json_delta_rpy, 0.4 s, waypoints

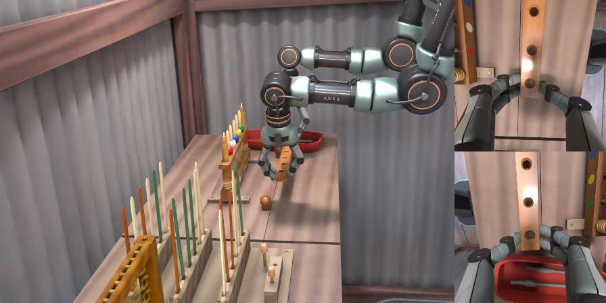R 472 -150 90, 0 22 -98, 100 0 0, 24, tips 0 -21 145, 12 20 147, -12 20 146. L 472 146 90, 0 -21 -98, -100 0 0, 23, tips 0 20 145, 12 -21 147, -12 -21 147. Base. Camera 346 1371 613, 20 -92 -35, -98 -19 -7

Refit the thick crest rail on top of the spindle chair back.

{"right": {"position": {"x": 102.1, "y": 0.0, "z": 120.4}, "rotation": {"roll": 0.0, "pitch": 0.1, "yaw": 0.0}, "grip": 0.07, "thumb": {"thumb_x": 0.0, "thumb_y": 10.8, "thumb_z": -3.7}, "index": {"index_x": 0.0, "index_y": -8.0, "index_z": -3.2}, "middle": {"middle_x": 0.0, "middle_y": -6.8, "middle_z": -1.9}}, "left": {"position": {"x": 100.2, "y": -0.6, "z": 121.3}, "rotation": {"roll": 0.0, "pitch": 0.1, "yaw": 0.0}, "grip": 0.07, "thumb": {"thumb_x": 0.0, "thumb_y": -11.0, "thumb_z": -4.2}, "index": {"index_x": 0.0, "index_y": 9.7, "index_z": -2.8}, "middle": {"middle_x": 0.0, "middle_y": 8.5, "middle_z": -2.6}}, "base": {"forward": 0.0, "left": -0.1, "turn_left": 0.0}}
